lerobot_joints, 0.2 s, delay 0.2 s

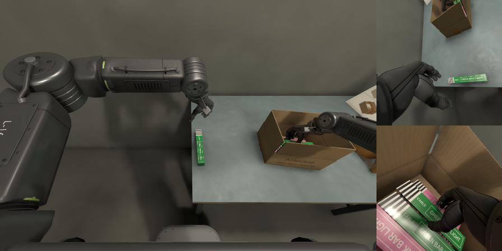R joints 76 70 -102 70 97 -43 -1, 507 -504 79, -27 4 -96, 96 -1 -27, 41, tips 13 12 104, 18 66 105, 3 66 106, -11 66 102, -23 68 92. L joints 100 17 -97 99 78 -70 29, 490 -40 267, 1 32 -95, -59 77 25, 56, tips 12 -5 105, 17 -73 106, 4 -74 105, -11 -74 102, -23 -75 91. Torso joints 740. Base. Head 0 50. Camera 131 -2 646, 64 0 -77, 0 -100 0
{"right_j1.pos": 75.6, "right_j2.pos": 70.1, "right_j3.pos": -102.3, "right_j4.pos": 70.0, "right_j5.pos": 97.0, "right_j6.pos": -42.7, "right_j7.pos": -1.0, "right_grip.pos": 51, "right_thumb_x.pos": 12.7, "right_thumb_y.pos": 12.5, "right_thumb_z.pos": 104.3, "right_index_x.pos": 17.9, "right_index_y.pos": 66.4, "right_index_z.pos": 105.0, "right_middle_x.pos": 3.3, "right_middle_y.pos": 66.3, "right_middle_z.pos": 105.7, "right_ring_x.pos": -11.0, "right_ring_y.pos": 66.2, "right_ring_z.pos": 102.3, "right_little_x.pos": -23.5, "right_little_y.pos": 68.2, "right_little_z.pos": 91.9, "left_j1.pos": 99.5, "left_j2.pos": 16.6, "left_j3.pos": -97.0, "left_j4.pos": 99.4, "left_j5.pos": 77.7, "left_j6.pos": -69.7, "left_j7.pos": 28.7, "left_grip.pos": 69, "left_thumb_x.pos": 12.5, "left_thumb_y.pos": -5.2, "left_thumb_z.pos": 104.9, "left_index_x.pos": 17.2, "left_index_y.pos": -73.5, "left_index_z.pos": 105.9, "left_middle_x.pos": 3.6, "left_middle_y.pos": -73.7, "left_middle_z.pos": 105.4, "left_ring_x.pos": -10.6, "left_ring_y.pos": -74.0, "left_ring_z.pos": 102.2, "left_little_x.pos": -23.1, "left_little_y.pos": -75.4, "left_little_z.pos": 91.4, "t1.pos": 740.3, "forward.pos": 0.0, "left.pos": 0.0, "turn_left.pos": 0.0, "pan.pos": -0.1, "tilt.pos": 49.9}

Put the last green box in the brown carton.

{"right_j1.pos": 81.6, "right_j2.pos": 74.3, "right_j3.pos": -99.7, "right_j4.pos": 75.7, "right_j5.pos": 93.5, "right_j6.pos": -50.8, "right_j7.pos": 1.9, "right_grip.pos": 69, "right_thumb_x.pos": 12.7, "right_thumb_y.pos": 5.5, "right_thumb_z.pos": 104.3, "right_index_x.pos": 17.9, "right_index_y.pos": 73.4, "right_index_z.pos": 105.0, "right_middle_x.pos": 3.3, "right_middle_y.pos": 73.3, "right_middle_z.pos": 104.7, "right_ring_x.pos": -11.0, "right_ring_y.pos": 74.2, "right_ring_z.pos": 102.3, "right_little_x.pos": -22.5, "right_little_y.pos": 74.1, "right_little_z.pos": 92.0, "left_j1.pos": 99.5, "left_j2.pos": 16.6, "left_j3.pos": -97.0, "left_j4.pos": 99.5, "left_j5.pos": 77.6, "left_j6.pos": -69.7, "left_j7.pos": 28.7, "left_grip.pos": 69, "left_thumb_x.pos": 12.5, "left_thumb_y.pos": -5.1, "left_thumb_z.pos": 104.9, "left_index_x.pos": 17.1, "left_index_y.pos": -73.7, "left_index_z.pos": 105.9, "left_middle_x.pos": 3.6, "left_middle_y.pos": -74.1, "left_middle_z.pos": 105.4, "left_ring_x.pos": -10.6, "left_ring_y.pos": -74.2, "left_ring_z.pos": 102.2, "left_little_x.pos": -23.0, "left_little_y.pos": -75.2, "left_little_z.pos": 91.0, "t1.pos": 740.3, "forward.pos": -0.1, "left.pos": 0.0, "turn_left.pos": 0.0, "pan.pos": -0.1, "tilt.pos": 49.9}
